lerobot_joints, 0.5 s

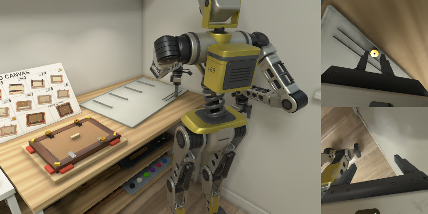R joints -52 12 5 135 0 -85 0, 112 -308 -15, -1 -20 -98, 11 -97 20, 110. L joints 55 -11 -63 45 43 -86 114, 488 -62 40, 0 0 -100, -90 44 0, 33. Torso joints 484. Base. Camera -733 581 637, 81 -35 -46, -38 -92 4
{"right_j1.pos": -52.1, "right_j2.pos": 11.7, "right_j3.pos": 5.4, "right_j4.pos": 135.0, "right_j5.pos": 0.0, "right_j6.pos": -84.9, "right_j7.pos": -0.3, "right_grip.pos": 100, "left_j1.pos": 55.2, "left_j2.pos": -11.0, "left_j3.pos": -63.4, "left_j4.pos": 45.5, "left_j5.pos": 43.5, "left_j6.pos": -86.4, "left_j7.pos": 113.8, "left_grip.pos": 30, "t1.pos": 484.5, "forward.pos": 0.0, "left.pos": 0.0, "turn_left.pos": 0.0}

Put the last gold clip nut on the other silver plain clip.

{"right_j1.pos": -52.1, "right_j2.pos": 11.7, "right_j3.pos": 5.4, "right_j4.pos": 135.0, "right_j5.pos": 0.0, "right_j6.pos": -84.9, "right_j7.pos": -0.3, "right_grip.pos": 100, "left_j1.pos": 54.7, "left_j2.pos": -12.1, "left_j3.pos": -63.8, "left_j4.pos": 42.2, "left_j5.pos": 42.9, "left_j6.pos": -84.0, "left_j7.pos": 112.4, "left_grip.pos": 30, "t1.pos": 484.5, "forward.pos": 0.0, "left.pos": 0.0, "turn_left.pos": 0.0}
